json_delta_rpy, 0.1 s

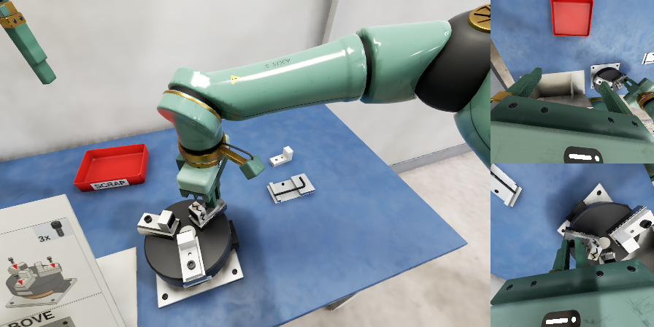R 397 67 138, 0 0 -100, -97 24 0, 11. L 459 351 357, 0 0 -100, 0 -100 0, 110. Base. Camera 148 1 508, 68 1 -74, 1 -100 0

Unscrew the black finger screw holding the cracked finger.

{"right": {"position": {"x": -0.1, "y": -0.3, "z": 0.1}, "rotation": {"roll": 0.0, "pitch": 0.2, "yaw": 11.4}, "grip": 0.00}}
